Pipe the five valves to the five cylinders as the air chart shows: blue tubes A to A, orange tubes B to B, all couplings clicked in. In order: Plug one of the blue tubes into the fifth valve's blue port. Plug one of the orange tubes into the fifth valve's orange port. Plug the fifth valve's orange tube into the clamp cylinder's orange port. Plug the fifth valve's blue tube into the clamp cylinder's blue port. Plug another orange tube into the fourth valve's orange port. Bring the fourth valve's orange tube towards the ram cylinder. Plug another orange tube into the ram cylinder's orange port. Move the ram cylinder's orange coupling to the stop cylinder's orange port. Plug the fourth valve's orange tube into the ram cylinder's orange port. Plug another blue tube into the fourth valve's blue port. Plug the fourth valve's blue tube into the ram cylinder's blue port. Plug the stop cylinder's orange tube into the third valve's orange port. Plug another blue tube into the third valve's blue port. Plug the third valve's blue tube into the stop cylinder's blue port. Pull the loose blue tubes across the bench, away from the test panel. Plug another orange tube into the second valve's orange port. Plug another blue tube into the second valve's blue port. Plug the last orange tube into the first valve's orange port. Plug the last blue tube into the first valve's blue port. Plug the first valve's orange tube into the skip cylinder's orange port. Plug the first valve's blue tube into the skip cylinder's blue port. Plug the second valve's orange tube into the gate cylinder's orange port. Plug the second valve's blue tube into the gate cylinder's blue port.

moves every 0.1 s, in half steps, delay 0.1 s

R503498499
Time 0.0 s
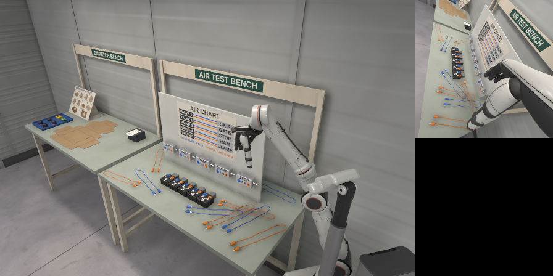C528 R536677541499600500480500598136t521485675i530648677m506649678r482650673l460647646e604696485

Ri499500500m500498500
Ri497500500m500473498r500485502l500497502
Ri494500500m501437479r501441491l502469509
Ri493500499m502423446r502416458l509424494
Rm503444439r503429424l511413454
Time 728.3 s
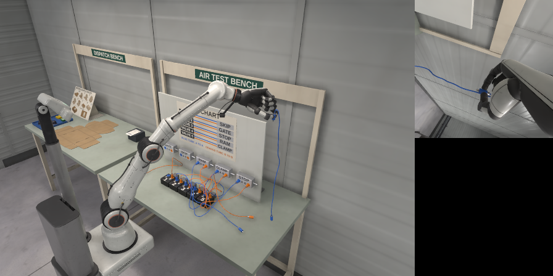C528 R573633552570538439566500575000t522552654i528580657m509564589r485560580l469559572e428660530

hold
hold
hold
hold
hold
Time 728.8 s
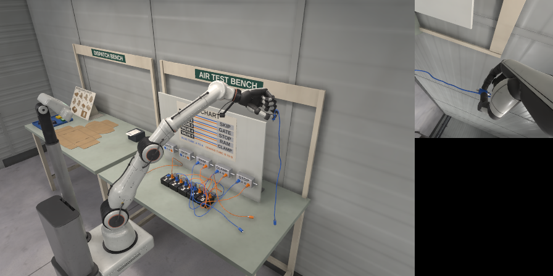C528 R573633552570538439566500575000t522552654i528580657m509564589r485560580l469559572e428660530

hold
hold
hold
hold
hold
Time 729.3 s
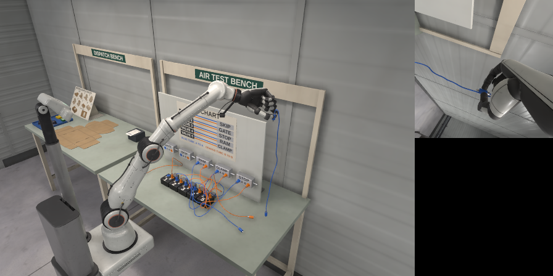C528 R573633552570538439566500575000t522552654i528580657m509564589r485560580l469559572e428660530

hold
hold
hold
hold
hold
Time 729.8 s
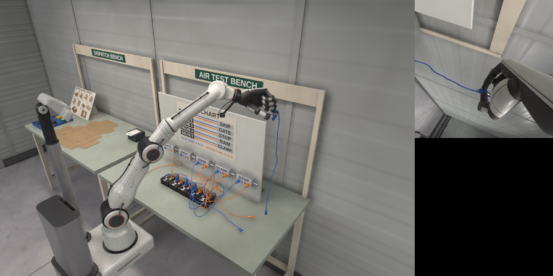C528 R573633552570538439566500575000t522552654i528580657m509564589r485560580l469559572e428660530

hold
hold
hold
hold
hold
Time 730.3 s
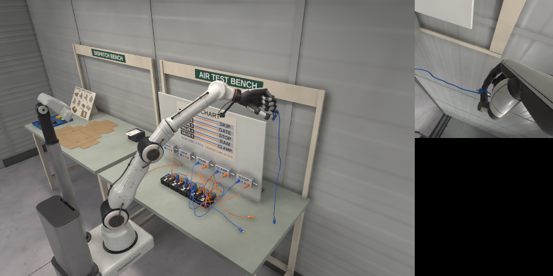C528 R573633552570538439566500575000t522552654i528580657m509564589r485560580l469559572e428660530

hold
hold
hold
hold
hold
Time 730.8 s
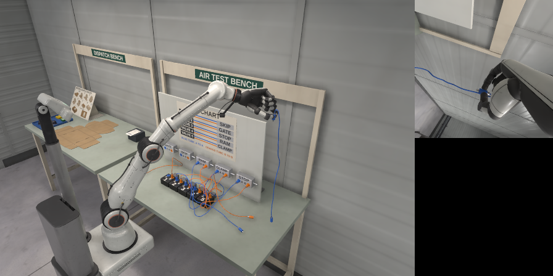C528 R573633552570538439566500575000t522552654i528580657m509564589r485560580l469559572e428660530

hold
hold
hold
hold
hold
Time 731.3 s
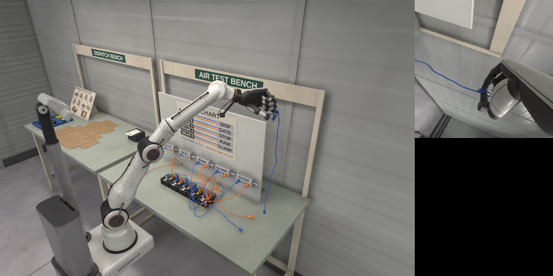C528 R573633552570538439566500575000t522552654i528580657m509564589r485560580l469559572e428660530

hold
hold
hold
hold
hold
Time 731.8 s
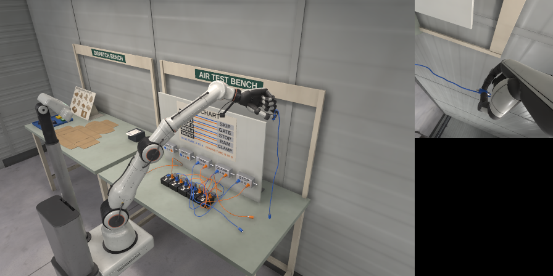C528 R573633552570538439566500575000t522552654i528580657m509564589r485560580l469559572e428660530

hold
hold
hold
hold
hold
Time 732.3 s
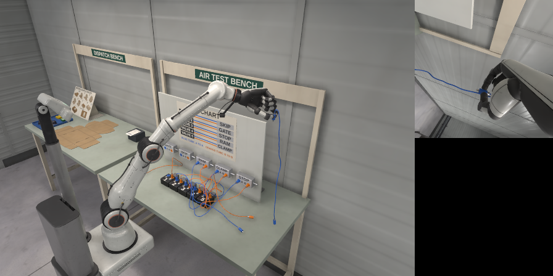C528 R573633552570538439566500575000t522552654i528580657m509564589r485560580l469559572e428660530

hold
hold
hold
hold
hold
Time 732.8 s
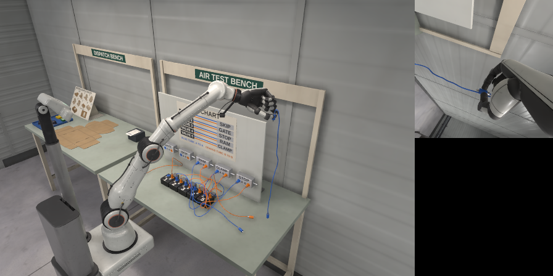C528 R573633552570538439566500575000t522552654i528580657m509564589r485560580l469559572e428660530

hold
hold
hold
hold
hold
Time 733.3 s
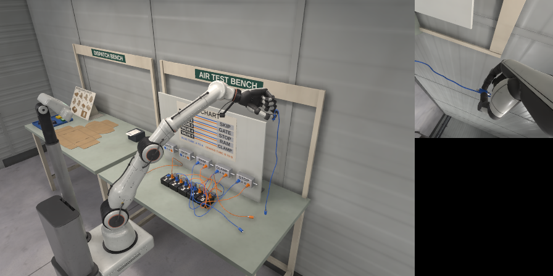C528 R573633552570538439566500575000t522552654i528580657m509564589r485560580l469559572e428660530

hold
hold
hold
hold
hold
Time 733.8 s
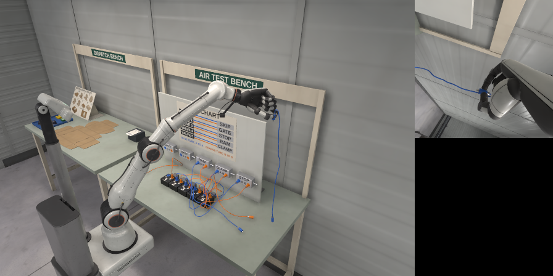C528 R573633552570538439566500575000t522552654i528580657m509564589r485560580l469559572e428660530

hold
hold
hold
Rt506520490
hold
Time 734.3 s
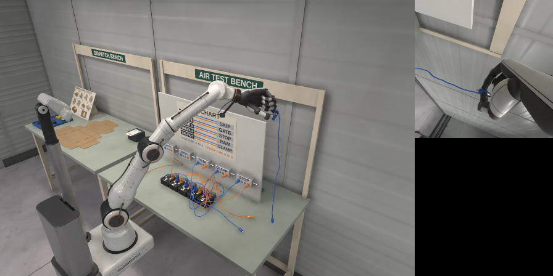C528 R573633552570538439566500575000t522552654i528580657m509564589r485560580l469559572e428660530

hold
hold
hold
hold
hold
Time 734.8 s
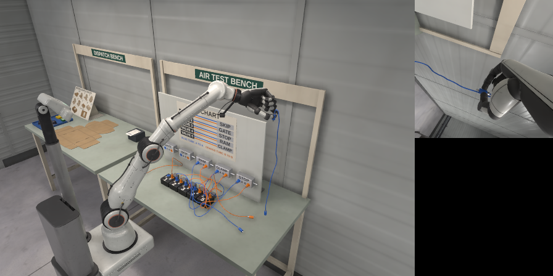C528 R573633552570538439566500575000t523552654i528580657m509564589r485560580l469559572e428660530

R482498487496504502500
R466500472493510505500
R445502459492516506500
R434506451489520509500
R421510448488522511500
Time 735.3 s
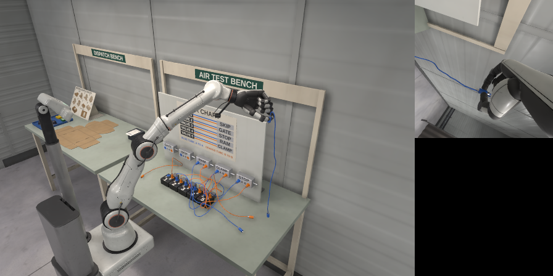C528 R565634545563537431572506569000t523552654i528580657m509564589r485560580l469559572e422656528

R414514450491524510500
R407518454492524509500
R404522463493524510500
R404526476496524510500
R403532486499522507500
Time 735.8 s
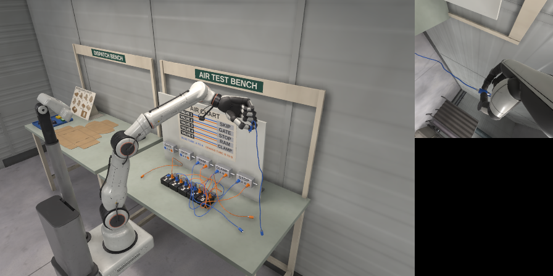C528 R543638534547534419582516555000t523552654i528580657m509564589r485560580l469559572e404647522

R402536498500520506500
R400540510503518505500
R404544524506514505500
R408546533506510505500
R414544542507508504500
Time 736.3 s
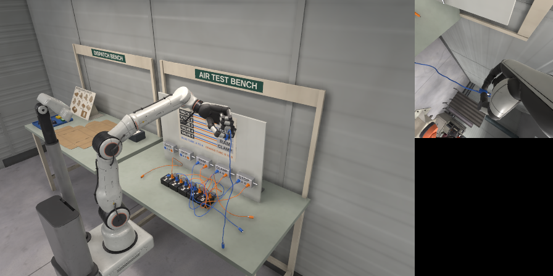C528 R516649534534537414588518543000t523552654i528580657m509564589r485560580l469559572e388644514

R418544550509504502500
R421544558507500501500
R423542562507498501500
R427544566507496501500
R429544568507494501500
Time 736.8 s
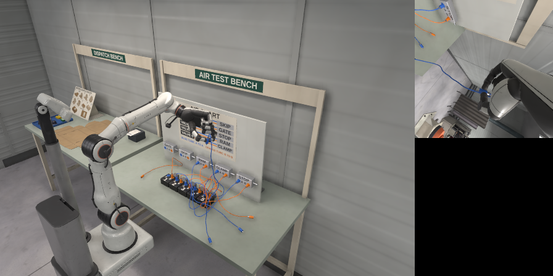C528 R492662550535542416588515545000t523552654i528580657m509564589r485560580l469559572e380643508

R432544568507494501500
R432544570507492501500
R433546572506490500500
R436546574504488498500
R438548576504488498500
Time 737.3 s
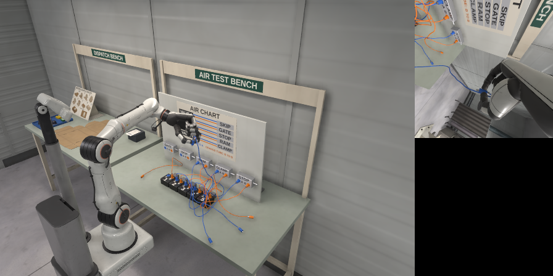C528 R475674569544545422584510553000t523552654i528580657m509564589r485560580l469559572e379643506

R438548576504488498500
R440550576504486498500
R445554577503486497500
R448554577503486494500
R450558576503484494500
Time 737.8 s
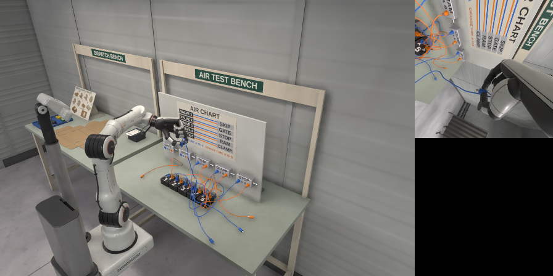C528 R460687591555545430577506564000t523552654i528580657m509564589r485560580l469559572e382643511

R452560578501482496500
R455562578501482496500
R456562576501482496500
R457564575501484496500
R462566573501484496500
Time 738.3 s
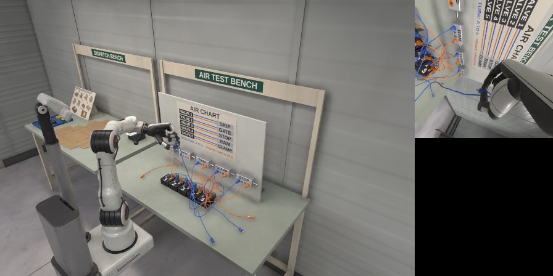C528 R448703612568541439566501575000t523552654i528580657m509564589r485560580l469559572e382644524

R463570574501482496500
R464572570503480494500
R466574568503482494500
R468574568503482497500
R471576568503482497500
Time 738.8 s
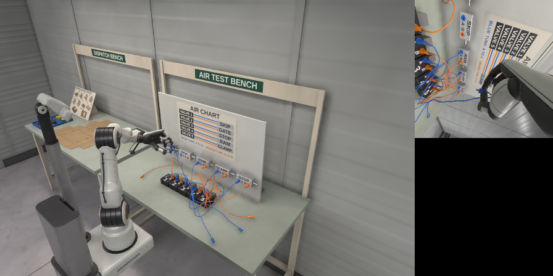C528 R439722633579537451554497584000t523552654i528580657m509564589r485560580l469559572e379649541

R472576564503482497500
R472580564503482497500
R474582562504482498500
R475582561503482500500
R475586561503482500500
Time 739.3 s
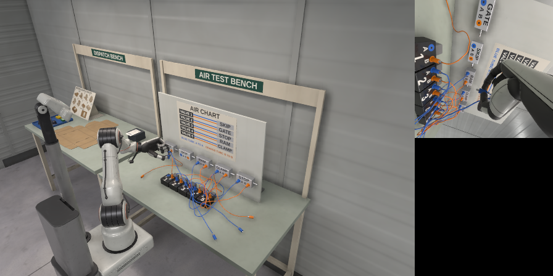C528 R432743651586534463541494591000t523552654i528580657m509564589r485560580l469559572e375658558

R476584557506482500500
R480578549504484501500
R485564540504486501500
R490548529504490501500
R491536519503492503500
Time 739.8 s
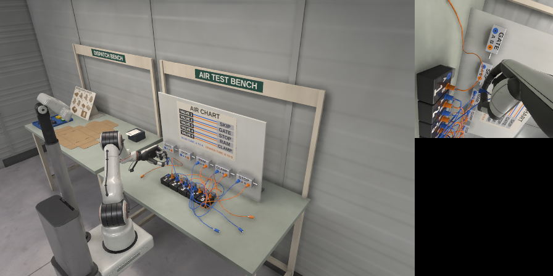C528 R427761665590534474530492595000t523552654i528580657m509564589r485560580l469559572e372669572

R495520512
R497510503
R500502500
hold
hold
R500498497
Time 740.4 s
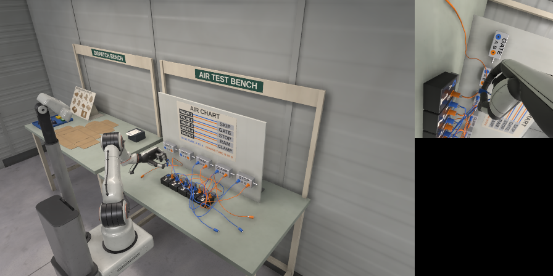C528 R426767668591535478527491596000t523552654i528580657m509564589r485560580l469559572e372673575

hold
hold
R501498496
hold
R501498496
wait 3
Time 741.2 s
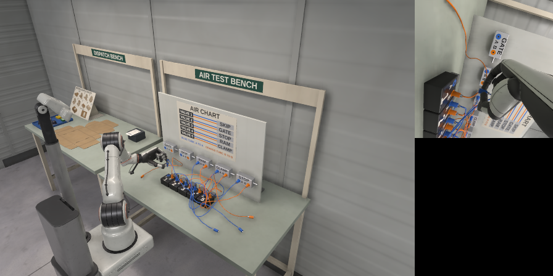C528 R426767668591536478527491596000t523552654i528580657m509564589r485560580l469559572e372672574

R503512497500500497500
R503528497
R501546496498500496500
R500556497
R500552497497498497500
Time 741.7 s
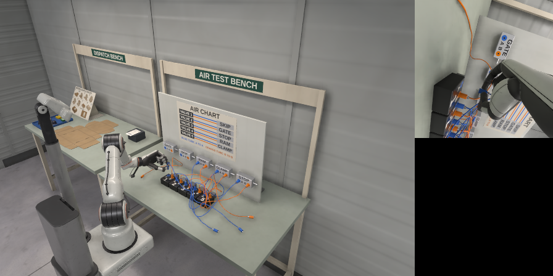C528 R427773668591534478527491596000t523552654i528580657m509564589r485560580l469559572e371676578

R500540497
R500528497
R500518497
R500512497
R500508497
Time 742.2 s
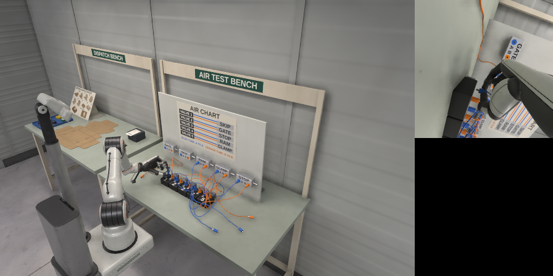C528 R427784668592532478526492596000t523552654i528580657m509564589r485560580l469559572e370683583

R500506497
R501508496
R501510496
R501510496
hold
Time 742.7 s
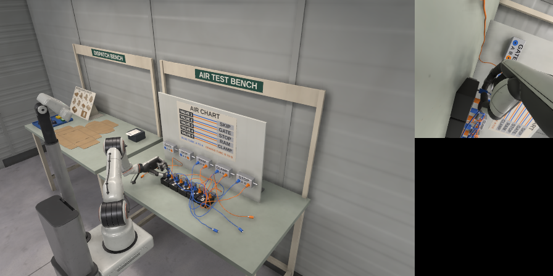C528 R426786668592532478526492596000t522552654i527580657m509564589r485560580l469559572e370684583

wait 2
R503508494
R504512493500500503500
R504514493500500506500
R505516491500500506500
R504518490500500506500
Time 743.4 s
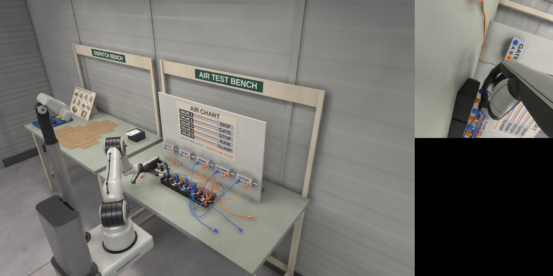C528 R426787668591535479526491596000t521552653i527580657m509564589r485560580l469559572e370684583

R504518490t506520490
R504514490499500501500
R505516488499500501500
R505516488
hold
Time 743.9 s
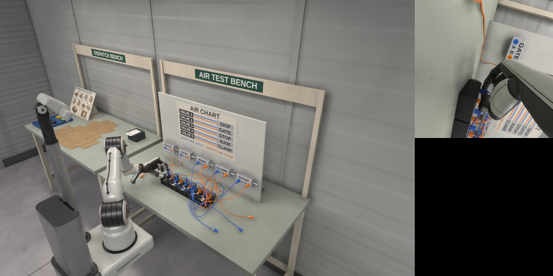C528 R427788668590538479526491596000t521553653i527580657m509564589r485560580l469559572e371683583

R505516488
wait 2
R504512490t503510496i501489495
R504508493t500499500i500499500
R503504494i500501500
R504502496t500498500
R504500496t500498500i500501500
R501498496t501497500i500502500
R497498497t502490502i499510499m500498506r500500504l500500503
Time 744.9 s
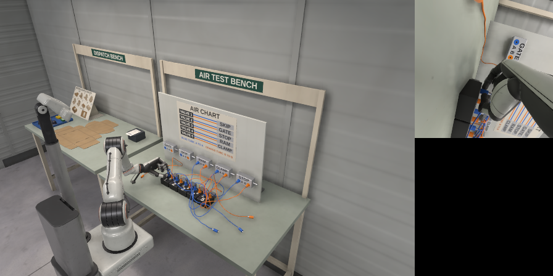C528 R427788668590538479526492596002t520550653i527583657m509564589r485560580l469559572e371683583

R490498499t503491501i498511499m500497510r500498505l500498504
R478498504t503495501m500498512r500497510l501497508
R468496506i499501500m500500509l501498507
R461486508m499501506r500500505
R462474509m499500504r500500503l501500502
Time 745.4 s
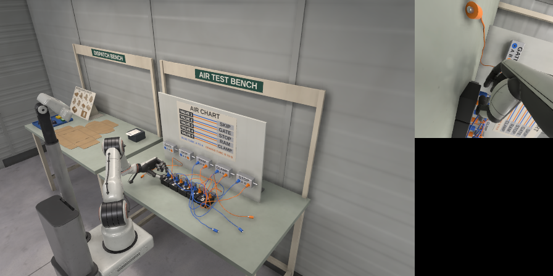C528 R421788669590538479526492596014t524542655i525593656m509562602r486557590l469556581e369684583

R471462506r500500503l501500502
R480452504
R489458501r500500502l500500502
R493468499l500499501
hold
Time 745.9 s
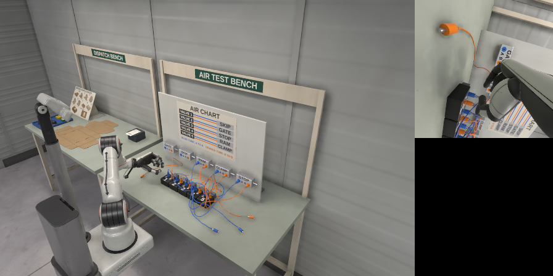C528 R415778671590538479526492596013t524542655i525592656m508561605r486558593l470556584e366680580

hold
R501498499
hold
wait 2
R496484499501498501500
R489472501502492504500
